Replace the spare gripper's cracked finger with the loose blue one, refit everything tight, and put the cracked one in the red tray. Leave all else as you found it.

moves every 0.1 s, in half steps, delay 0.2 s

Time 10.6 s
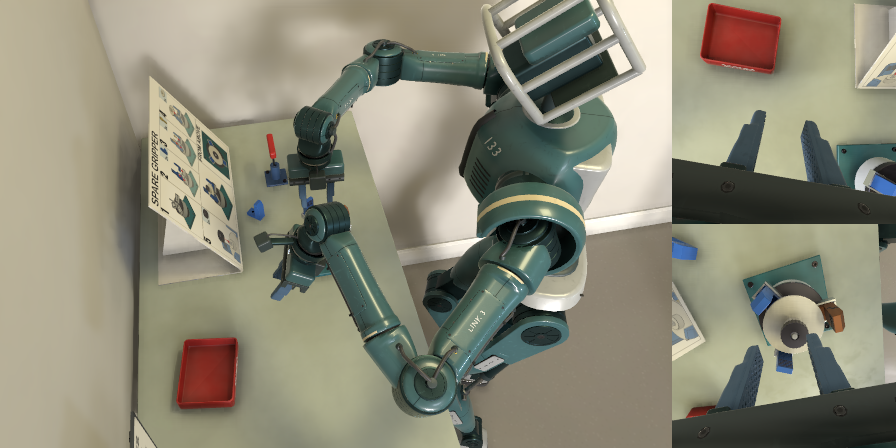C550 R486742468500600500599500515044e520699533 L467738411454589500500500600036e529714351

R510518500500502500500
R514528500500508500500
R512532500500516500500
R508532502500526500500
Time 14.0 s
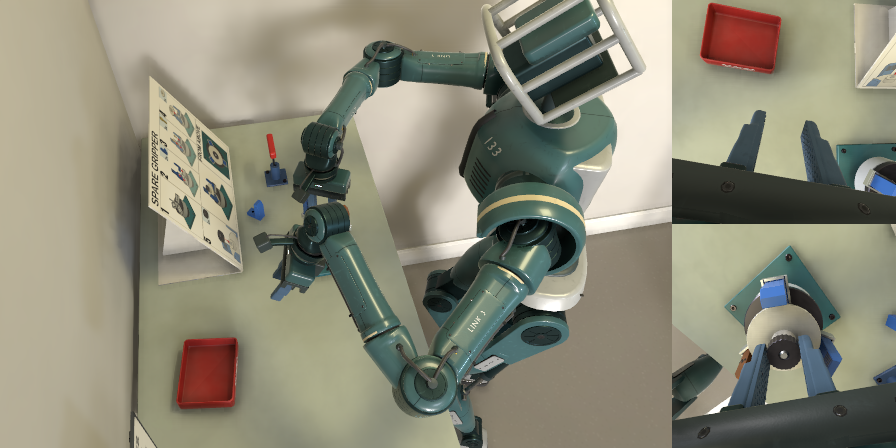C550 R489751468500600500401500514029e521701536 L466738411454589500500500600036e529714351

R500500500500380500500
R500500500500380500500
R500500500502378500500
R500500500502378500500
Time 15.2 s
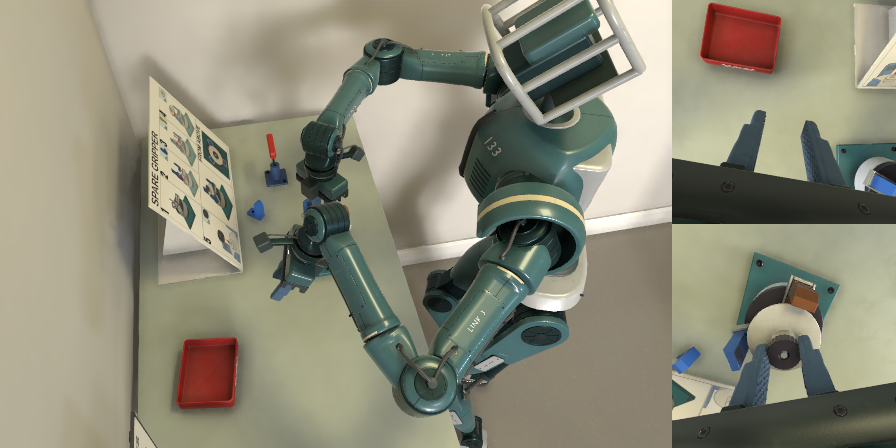C550 R489751468500600499575499434029e521700536 L466738411454589500501500600036e529714351

hold
hold
R500500500502500500510
R500500500502500500509
hold
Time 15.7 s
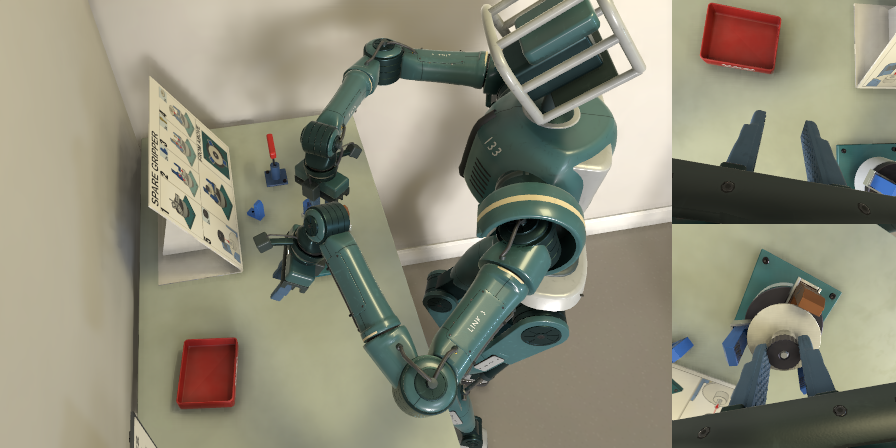C550 R489751468500600499578499438029e521700536 L466738411454589500501500600036e529714351

hold
R500500500500508500500
R500500500500546500500
R500500500500590500500
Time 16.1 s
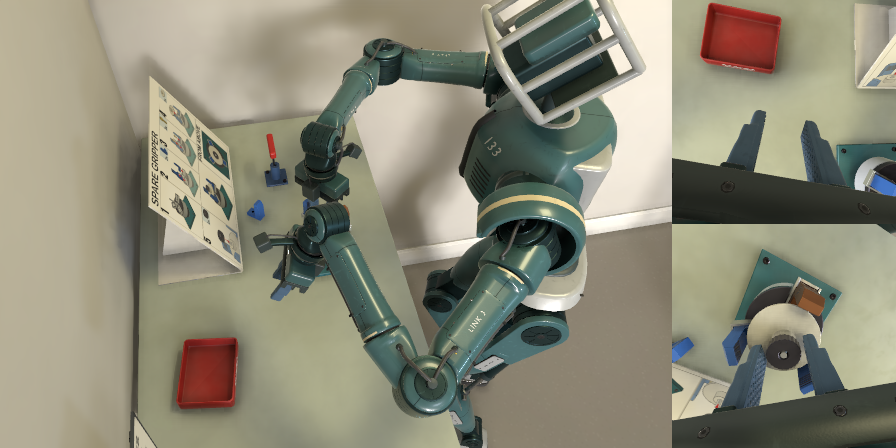C550 R489751468500600500578500437038e521700536 L466738411454589500500500600036e529714351

R500500500500612500500
R500500500500616502500e498506500
R500500500500616502500
R500500500500616500500
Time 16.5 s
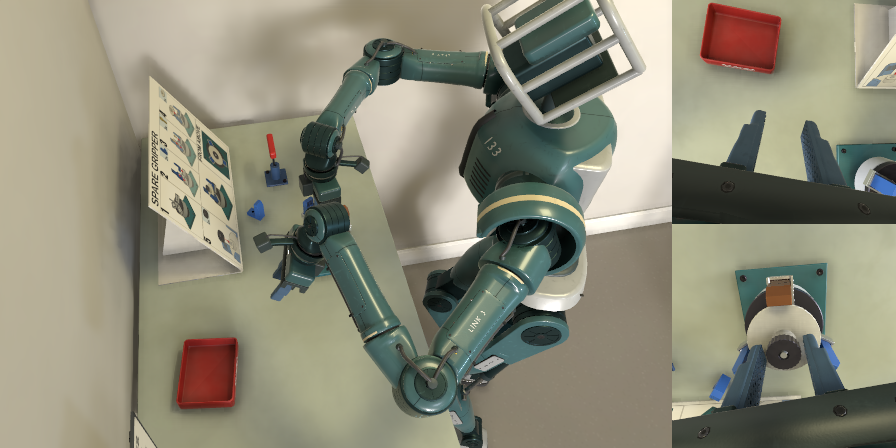C550 R489751468500600500525500403038e521700536 L466738411454589500501500600036e529714351

R500498500500616500500
R500500500500616500500
R500500500498616502500
R500500500498616502500
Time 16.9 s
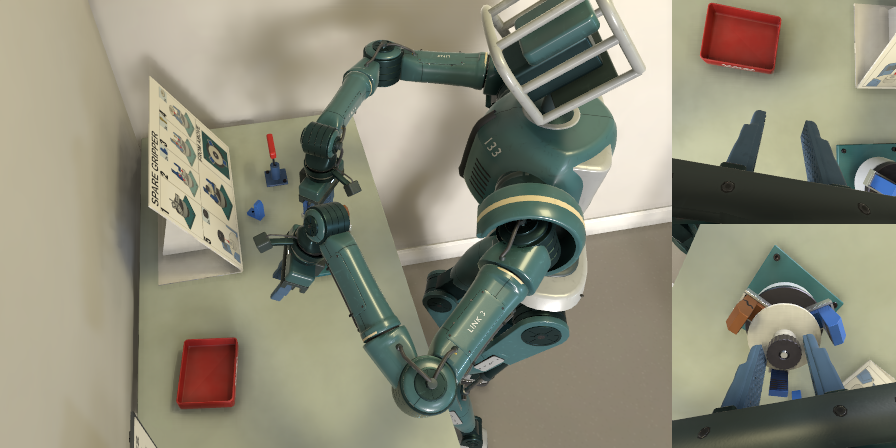C550 R489751468500600500445500417038e521701535 L466738411454589500500500600036e529715351

R500500500500616500500
R500500500500616500500
R500500500500618500500
R500500500500616502500
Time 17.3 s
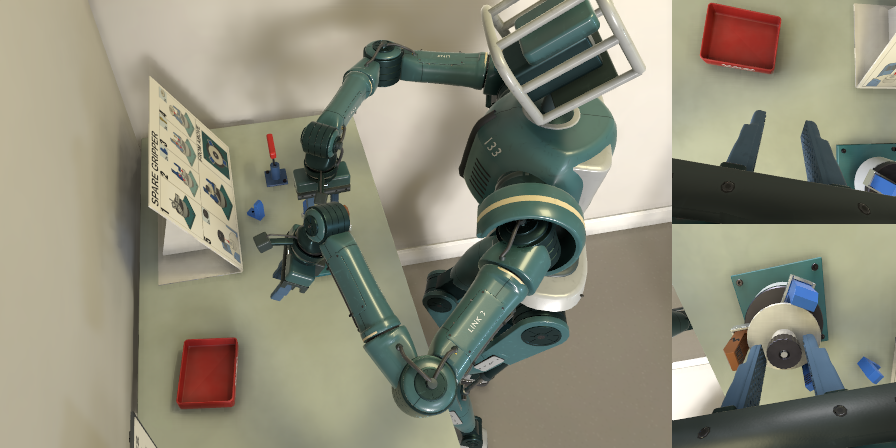C550 R489751468500600500401500486038e521701536 L466738411454589500501500600036e529715351

R500500500500616502500e500508498
R500500500500616502500
R500500500498616500500
R500502500498616500500
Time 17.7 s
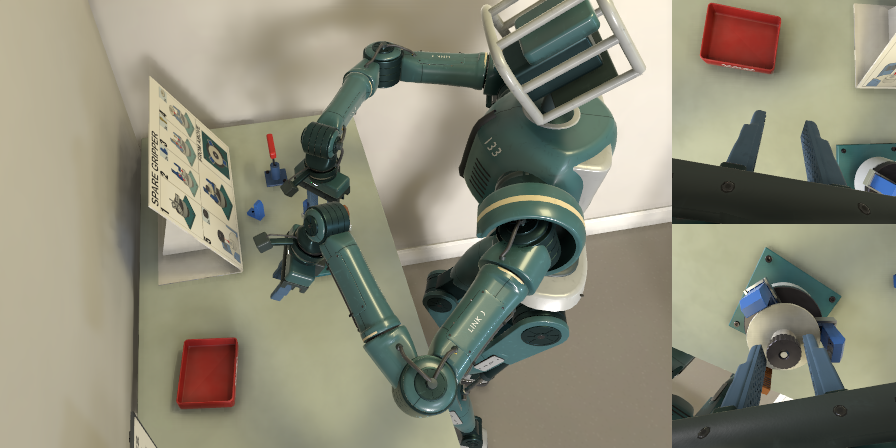C550 R489751468500600500424500565038e521701535 L466738411454589500501500600036e529715351

R500500500500616500500
R500500500500616500500
R500500500500616500500
R500500500500616500500
